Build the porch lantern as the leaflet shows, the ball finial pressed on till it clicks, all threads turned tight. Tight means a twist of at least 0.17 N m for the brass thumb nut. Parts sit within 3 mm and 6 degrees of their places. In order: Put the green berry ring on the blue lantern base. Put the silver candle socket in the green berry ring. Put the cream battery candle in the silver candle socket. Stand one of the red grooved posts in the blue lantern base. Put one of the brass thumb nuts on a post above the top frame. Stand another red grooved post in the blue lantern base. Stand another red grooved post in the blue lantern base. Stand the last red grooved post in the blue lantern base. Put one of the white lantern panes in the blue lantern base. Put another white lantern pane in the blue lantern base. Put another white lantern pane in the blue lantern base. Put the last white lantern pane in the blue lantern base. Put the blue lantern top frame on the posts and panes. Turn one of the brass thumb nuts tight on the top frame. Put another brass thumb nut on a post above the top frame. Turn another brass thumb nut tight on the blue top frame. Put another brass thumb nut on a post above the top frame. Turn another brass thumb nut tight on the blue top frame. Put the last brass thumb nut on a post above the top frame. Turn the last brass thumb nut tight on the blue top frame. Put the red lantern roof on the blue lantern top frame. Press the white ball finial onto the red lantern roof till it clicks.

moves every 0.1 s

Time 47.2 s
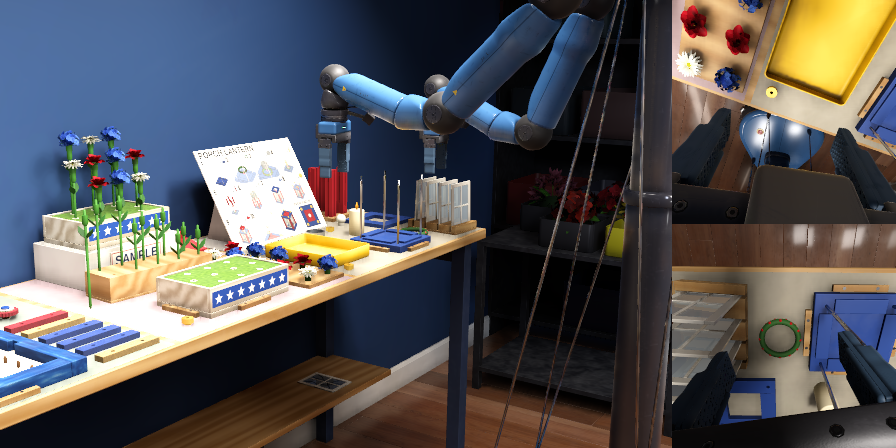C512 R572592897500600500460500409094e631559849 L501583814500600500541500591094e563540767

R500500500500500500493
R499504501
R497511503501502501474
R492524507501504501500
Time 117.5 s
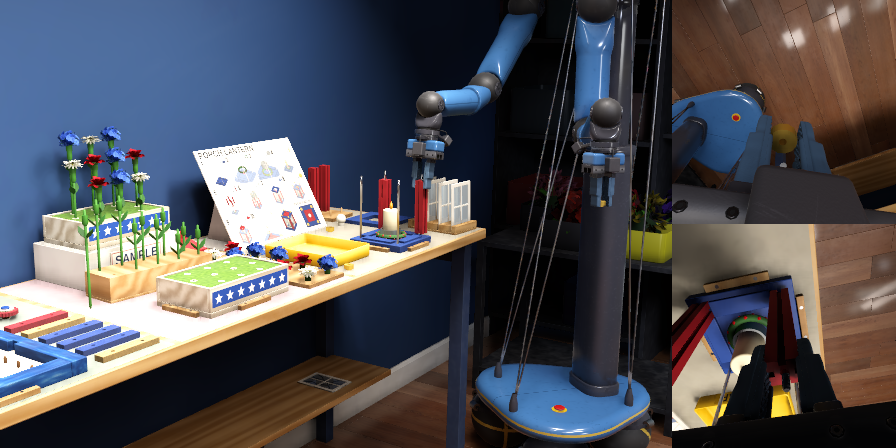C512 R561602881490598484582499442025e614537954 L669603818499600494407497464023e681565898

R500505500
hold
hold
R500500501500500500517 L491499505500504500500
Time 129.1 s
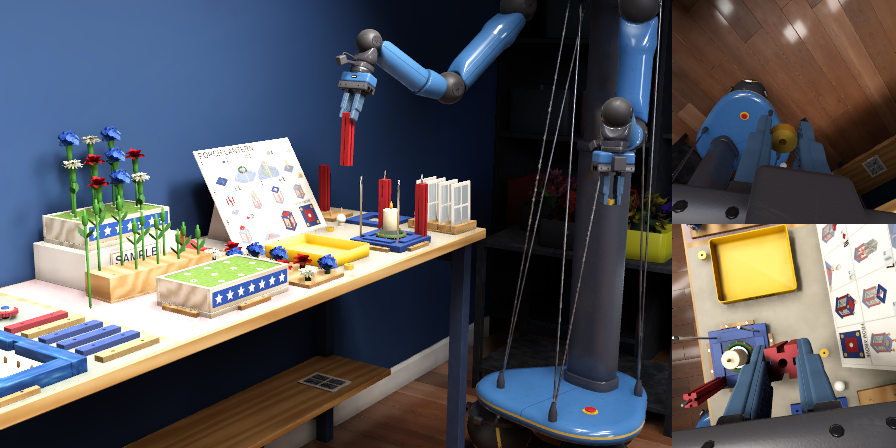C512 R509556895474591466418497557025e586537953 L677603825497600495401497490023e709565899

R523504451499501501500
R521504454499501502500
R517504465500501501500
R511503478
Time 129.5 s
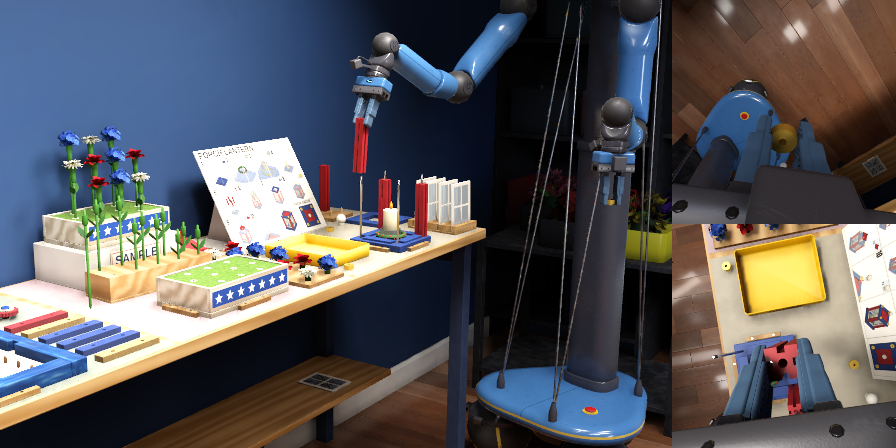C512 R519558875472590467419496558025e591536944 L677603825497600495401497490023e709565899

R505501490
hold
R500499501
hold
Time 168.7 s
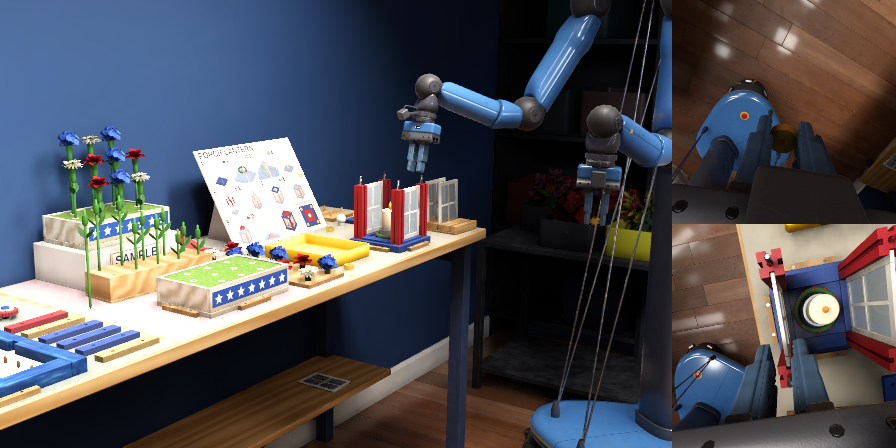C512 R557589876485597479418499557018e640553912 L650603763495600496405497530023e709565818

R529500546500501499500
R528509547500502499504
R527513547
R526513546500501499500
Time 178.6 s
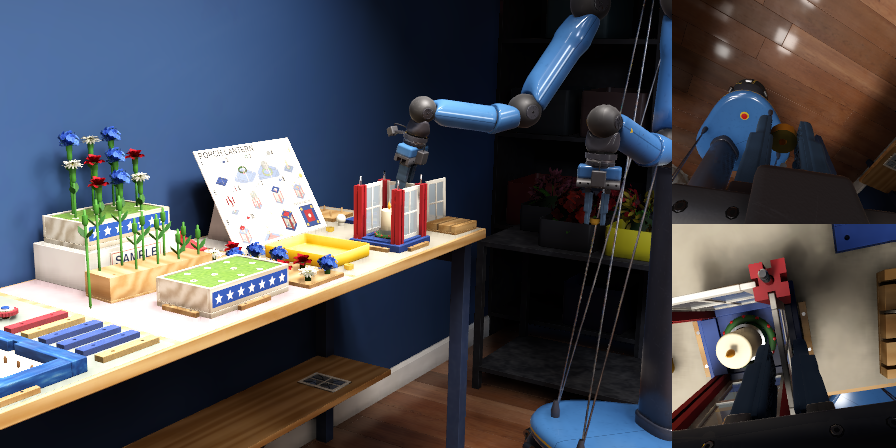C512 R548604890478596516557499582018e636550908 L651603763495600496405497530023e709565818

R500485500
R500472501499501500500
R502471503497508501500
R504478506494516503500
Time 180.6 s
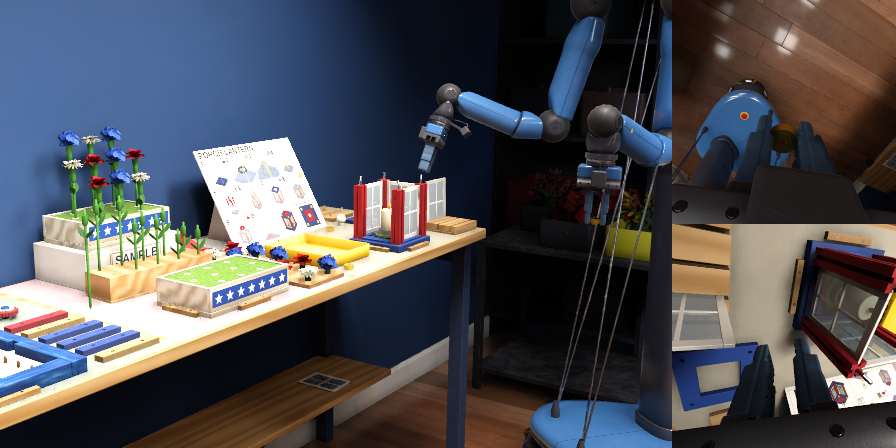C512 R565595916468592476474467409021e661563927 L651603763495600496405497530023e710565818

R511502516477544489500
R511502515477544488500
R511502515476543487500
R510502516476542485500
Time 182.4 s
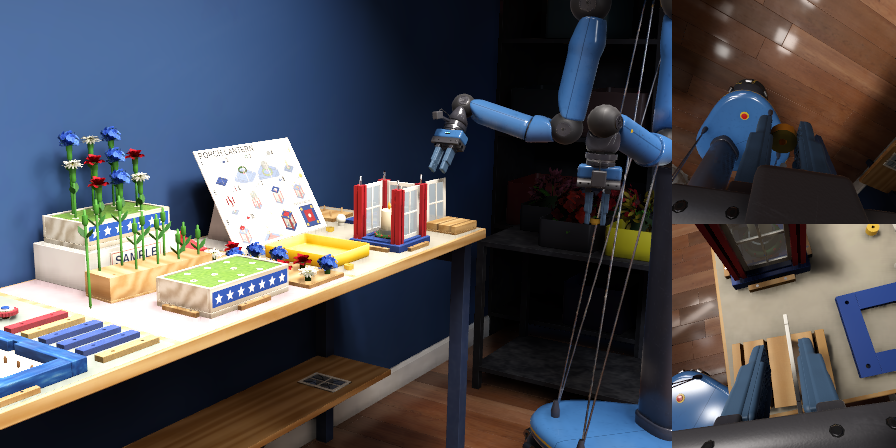C512 R577598934462579452422500562027e672565931 L651603763495600496405497530023e710565818

R501514500
R501518500
R501518500
R501514500
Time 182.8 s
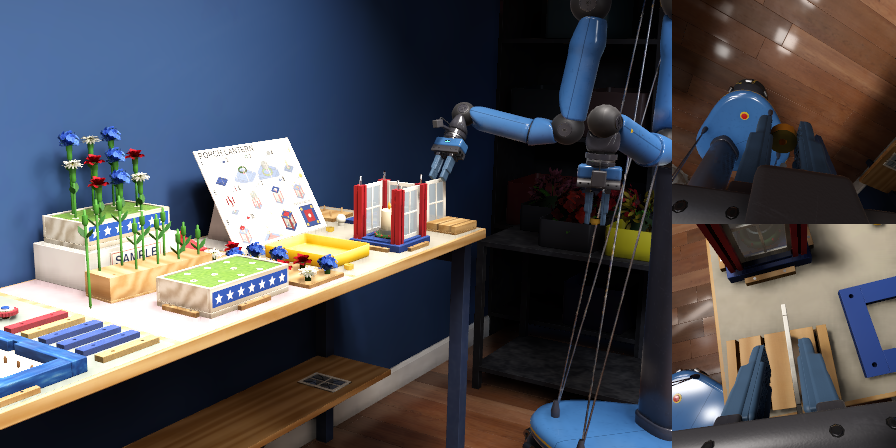C512 R577604934462579452422500562027e673565930 L651603763495600496405497530023e710565818

R500510500500500500473
R500505500
R500502500
hold
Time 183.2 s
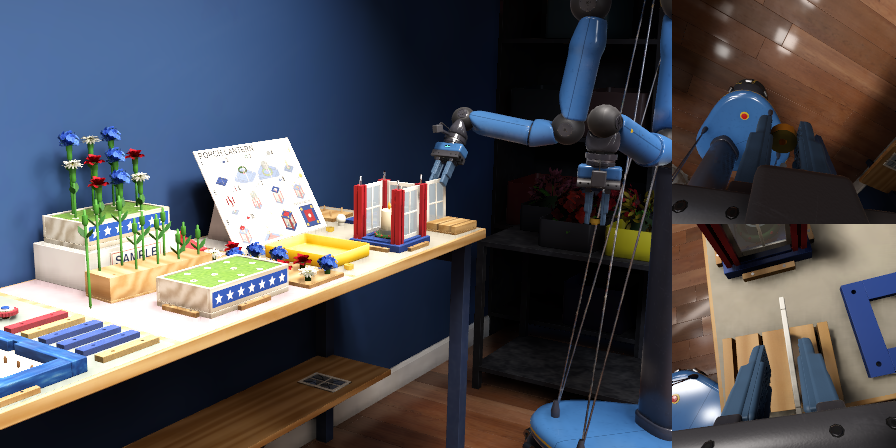C512 R577608934462579452422500562027e673565930 L651603763495600496405497530023e710565818

hold
hold
R500500500
hold
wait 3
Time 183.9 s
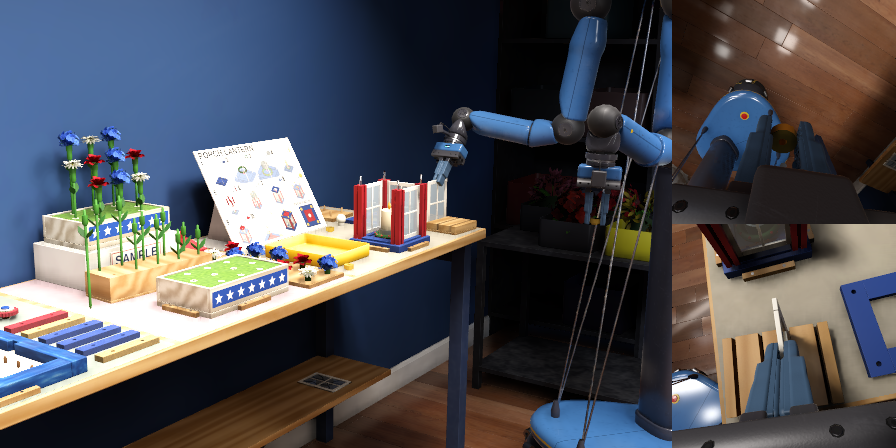C512 R577608934462579452422500562004e673565930 L651603763495600496405497530023e710565818

R500489500
R500478500
R500473500
R500472499500499501500
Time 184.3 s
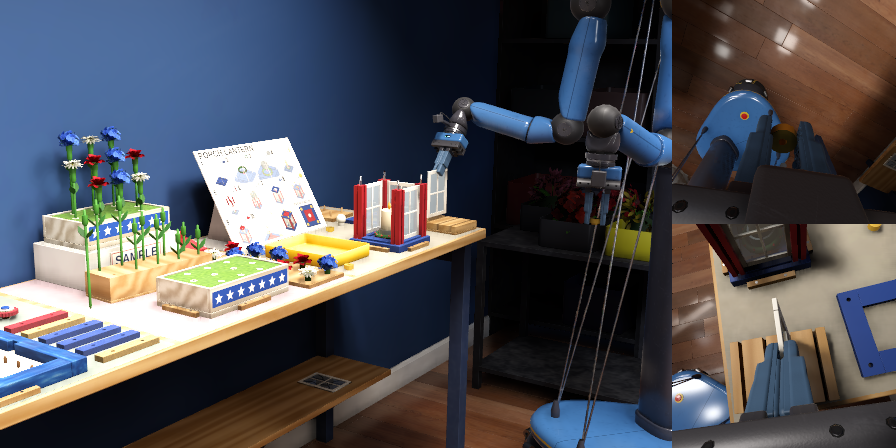C512 R577599934462579452422500562004e673565930 L651603763495600496405497530023e710565818

R499475498502496502500
R497479496505493504500
R495483494510487508500
R493484491514481511500
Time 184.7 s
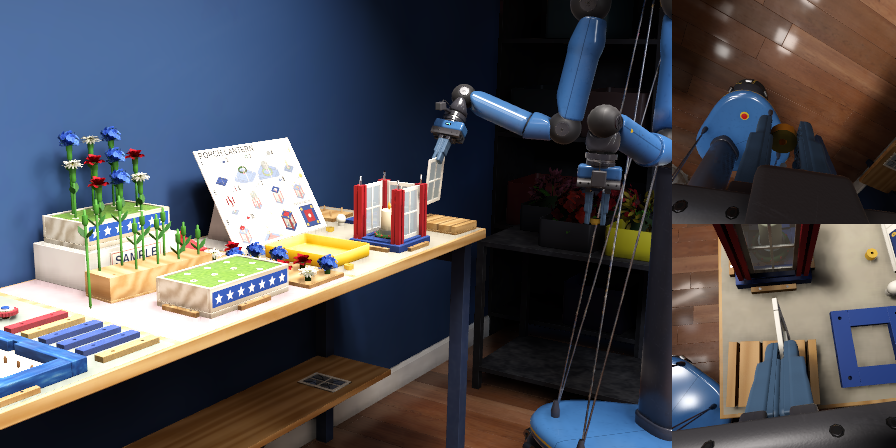C512 R576590931461581455414486548004e671565931 L651603763495600496405497530023e710565818

R491482488518475514500
R490479486521471516500
R489476484524466517500
R487474483526463517500
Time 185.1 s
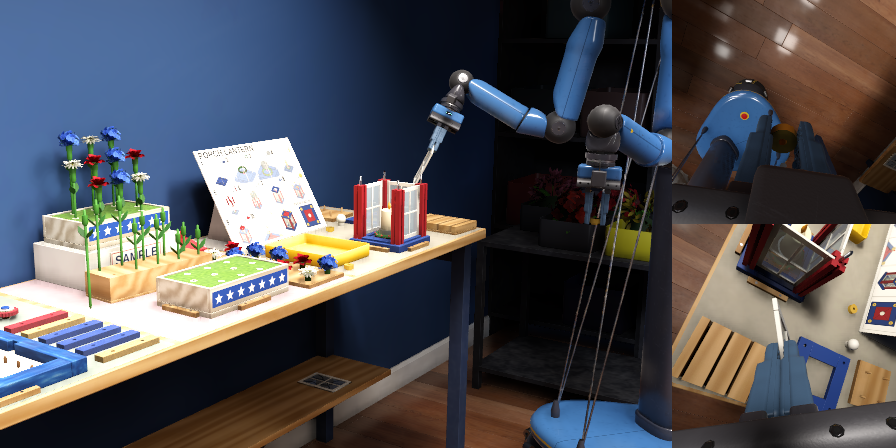C512 R572582926460584463409458503004e667564930 L651603763495600496405497530023e710565818

R486474482527462516500
R487474482528461515500
R487474482528460513500
R487474482528460512500
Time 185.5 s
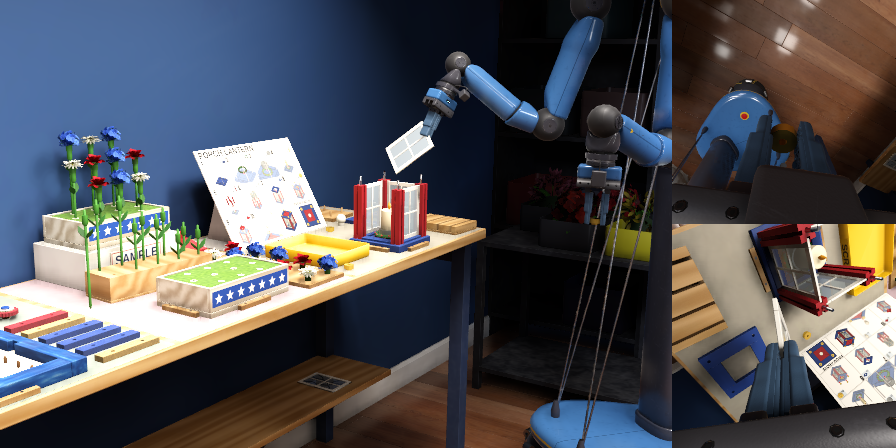C512 R566570918458588476439453436004e657562927 L651603763495600496405497530023e710565818

R485480480528459510500
R484487477529459509500
R482493475529459508500
R481497473529459506500
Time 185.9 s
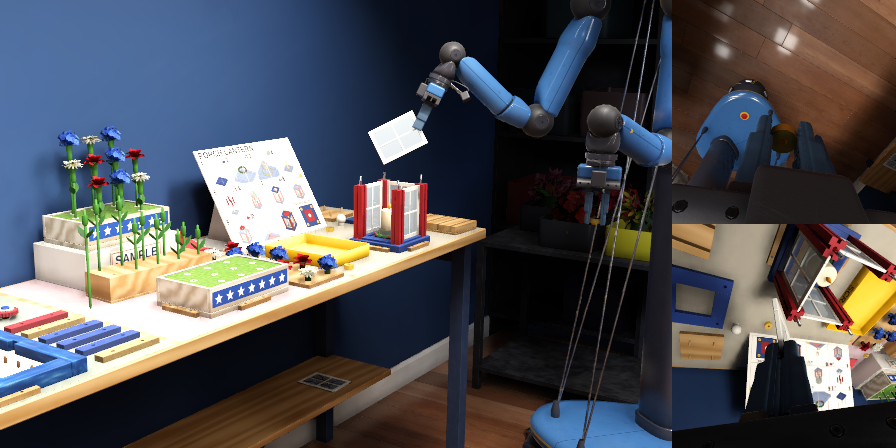C512 R558564906457590490506492401004e648558922 L651603763495600496405497530023e710565818

R480499472529459504500
R480500472529459503500
R481500472529459502500
R481499473529459500500
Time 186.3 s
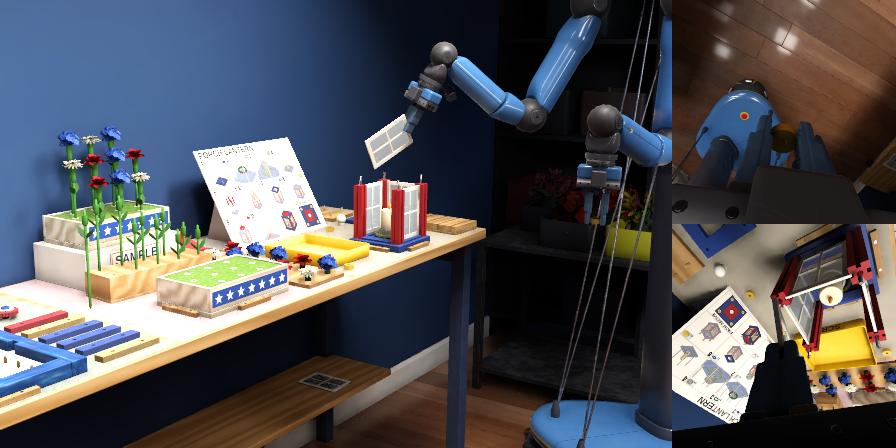C512 R550564895456590502556529422004e641554913 L651603763495600496405497530023e710565818

R481499473529459498500
R481499472529459497500
R481499472529459496500
R481499472529459494500
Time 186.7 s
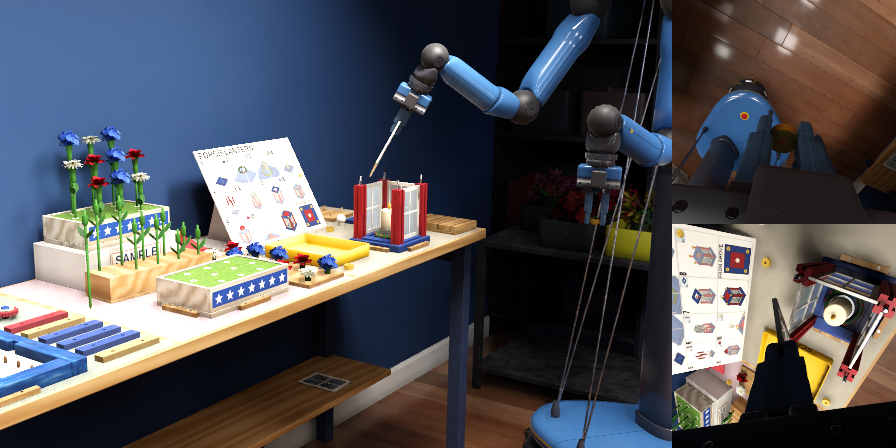C512 R540564881455588516589546497004e633547904 L651603763495600496405497530023e710565818

R481499472529460492500
R481499473529462492500
R483498476526465492500
R486498480522470491500
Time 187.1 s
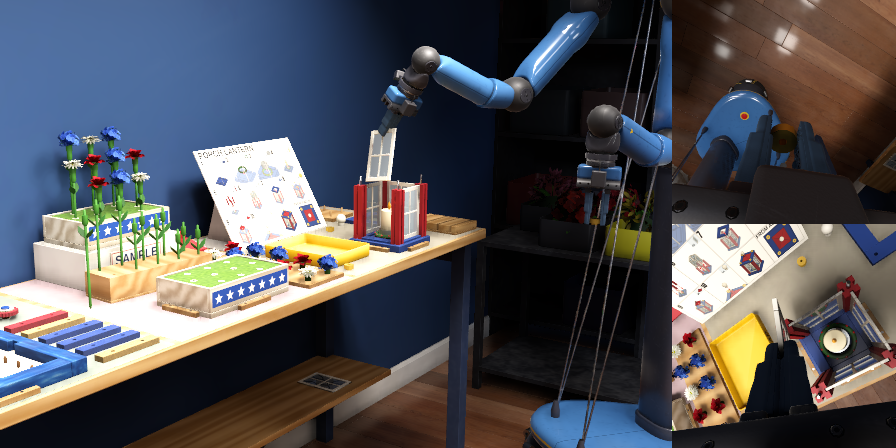C512 R533564871454585526580526555004e626538893 L651603763495600496405497530023e710565818

R489499484518476492500
R492501488514481494500
R496502493510487496500
R499503498506492497500
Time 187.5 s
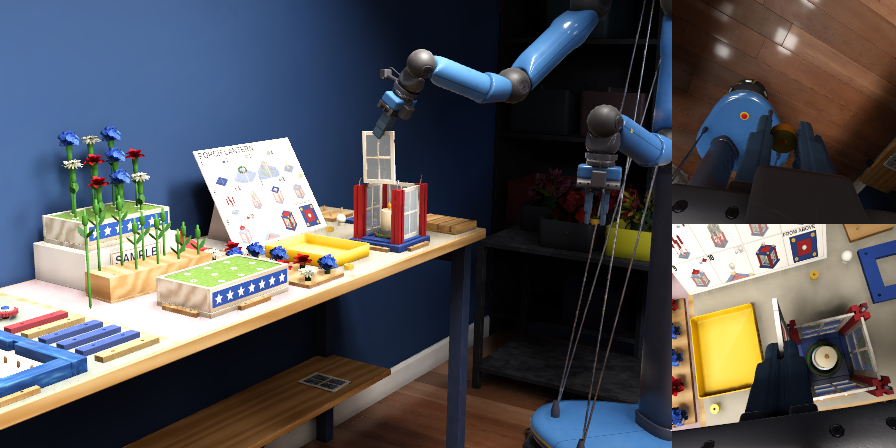C512 R529564865454583532560502580004e623531888 L651603763495600496405497530023e710565818

R500502500
R500500500501499500500
hold
hold
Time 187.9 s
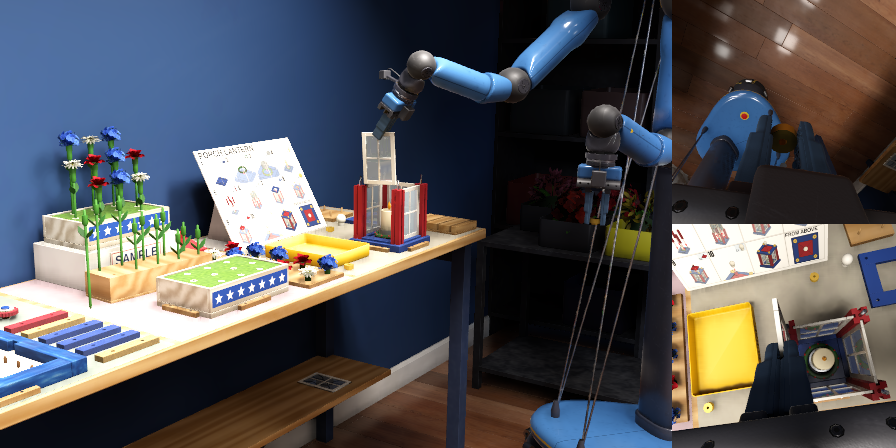C512 R529565865454582533558500582004e623531888 L651603763495600496405497530023e710565818

R500503501
R499507503
R498506503
R498503502
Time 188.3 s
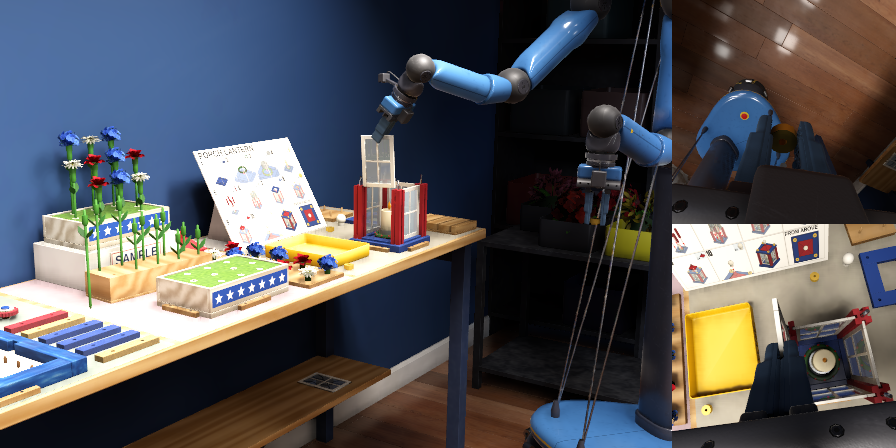C512 R529567866454582533558500582004e623531888 L651603763495600496405497530023e710565818

R499504501
R500505501
R501503500
hold
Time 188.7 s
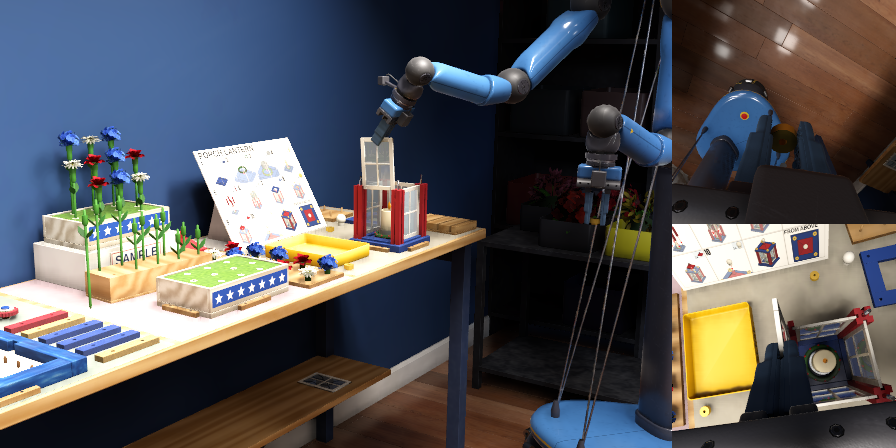C512 R528569866454582533558500581004e623531888 L651603763495600496405497530023e710565818

hold
hold
R504508498502499503500
R506516496503499505500
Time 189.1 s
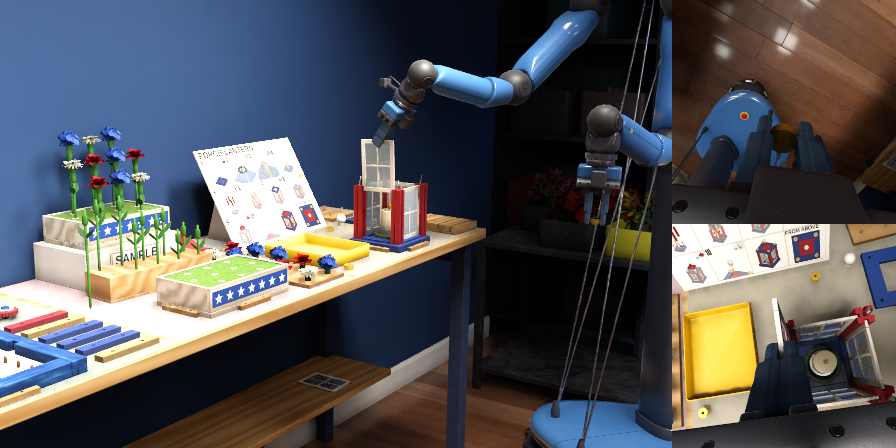C512 R530571865452581534557500582004e624533888 L651603763495600496405497530023e710565818

R505524497502500504500
R502528499
R501534500
R500537500
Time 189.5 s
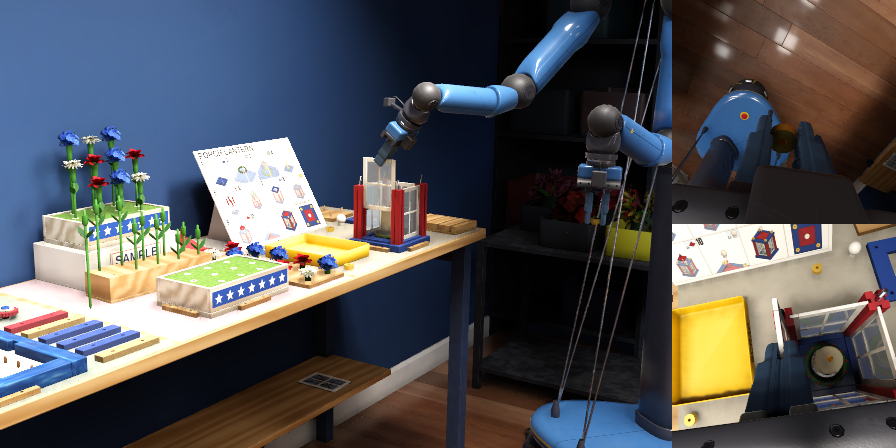C512 R530585865450579535558500582004e627535888 L651603763495600496405497530023e710565818

R500538501
R500536500
R501528500
R501520500
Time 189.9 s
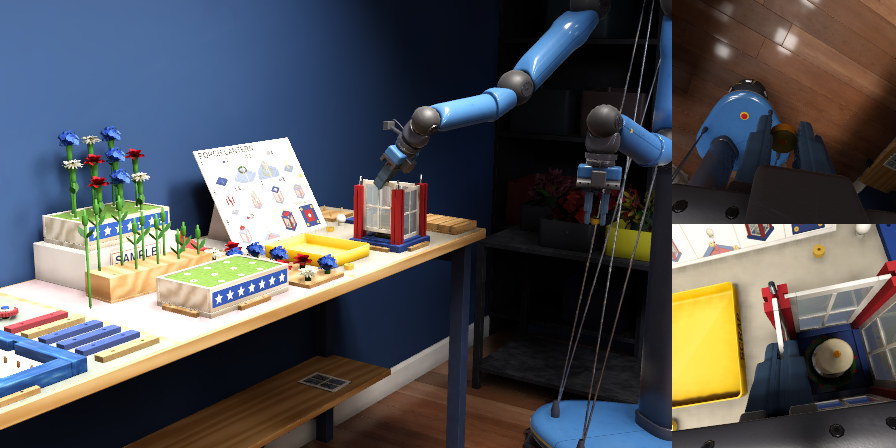C512 R530599865450579535558500582004e625533887 L651603763495600496405497530023e710565818

R500513500
R501509500500500500515
R500505500
hold
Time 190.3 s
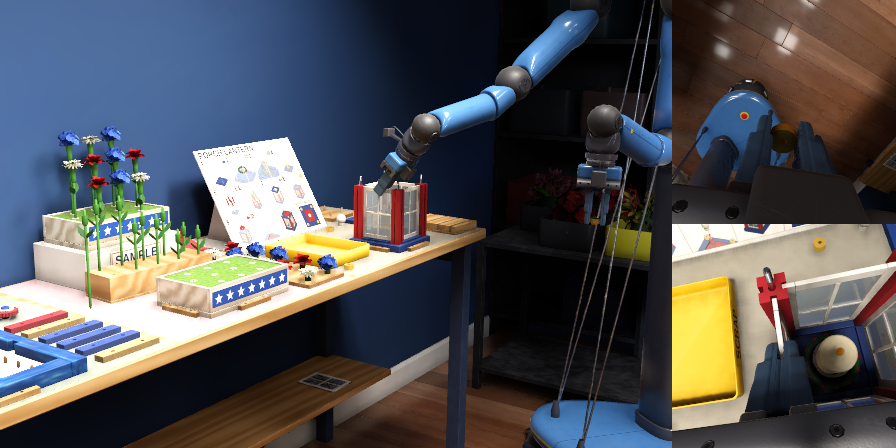C512 R530603865450579535558501582004e623530886 L651603763495600496405497530023e710565818

hold
hold
hold
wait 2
R500487500
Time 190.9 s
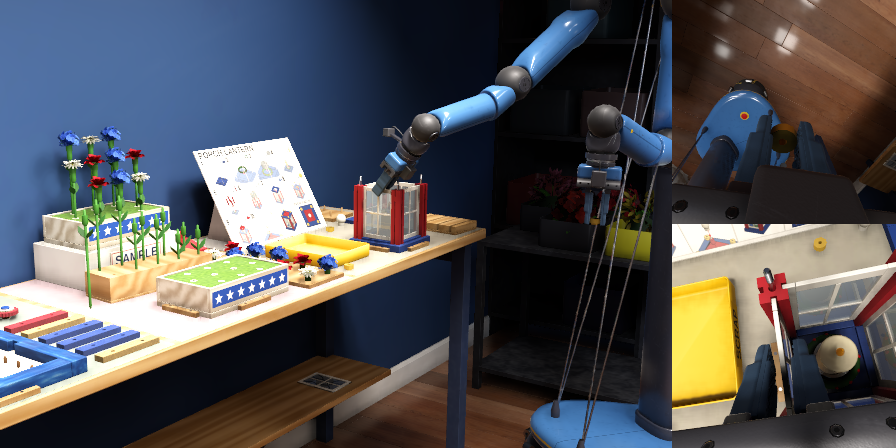C512 R530603865450579535558500582019e623530886 L651603763495600496405497530023e710565818

R501473500
R504461501
R509453502
R513450502
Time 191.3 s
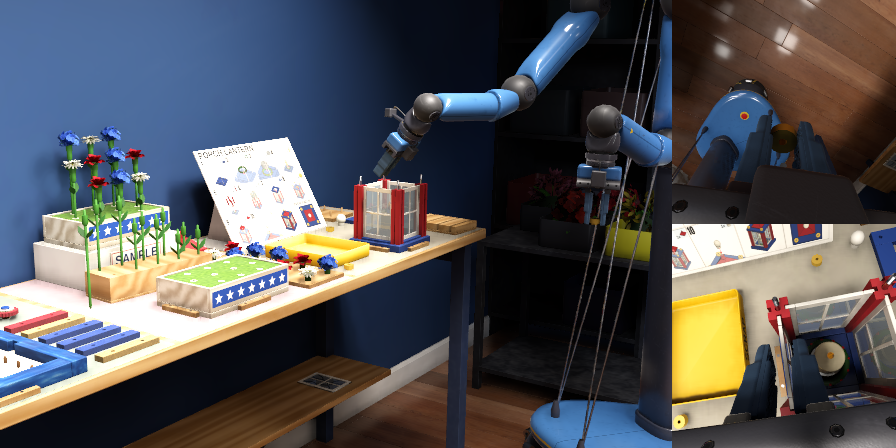C512 R532587865449579535557501582019e628537889 L651603763495600496405497530023e709565818

R516454502
R513465501
R508477501
R504489501
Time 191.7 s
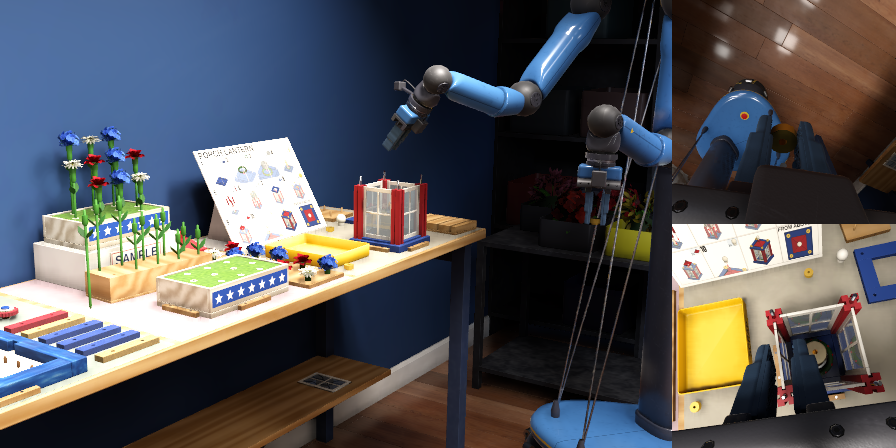C512 R537571866449579535557501582019e632540890 L651603763495600496405497530023e709565818

R501497500
hold
hold
hold
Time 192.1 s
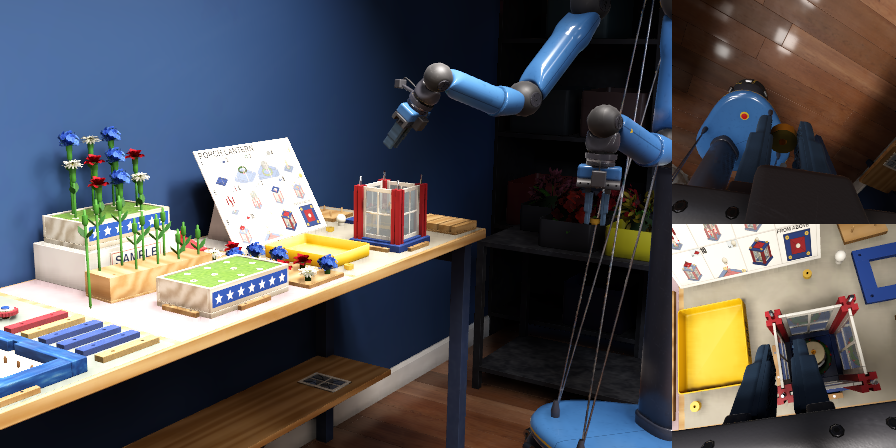C512 R538570866450579535558500582019e632540890 L651603763495600496405497530023e710565818

B502501500
B506503500
B511504501
B515506501
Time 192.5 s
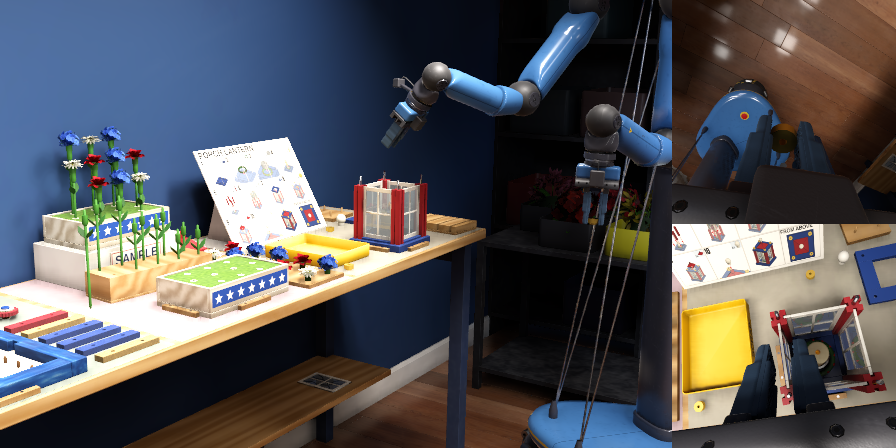C512 R536570864449579535557501582019e630540888 L649602761495600496404497529023e708565817

B519507501
B522509500
B525510500
B528511501
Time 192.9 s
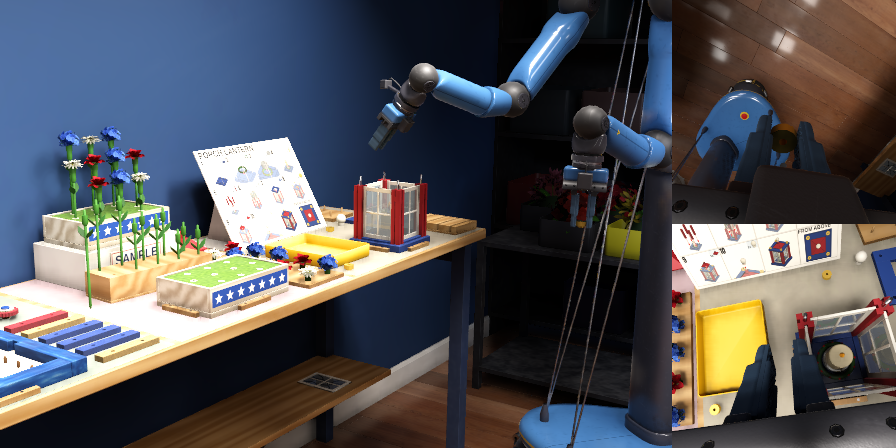C512 R528570858450579535557501582019e622540882 L641603755495600496404497529023e700565810

B530511501
B532512501
B533513501
B534514501
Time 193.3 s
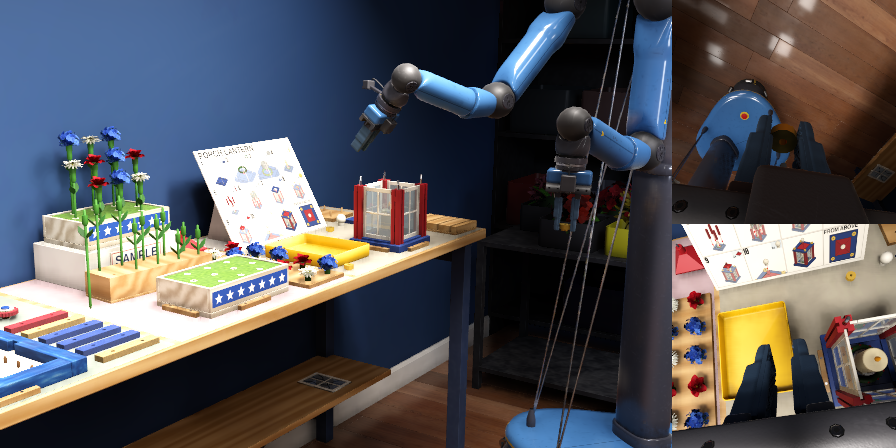C512 R514570846449579535557501582019e610540872 L628603745495600496404497529023e688565801

B534514501
B534513501
B533513501
R501499501 B532512501
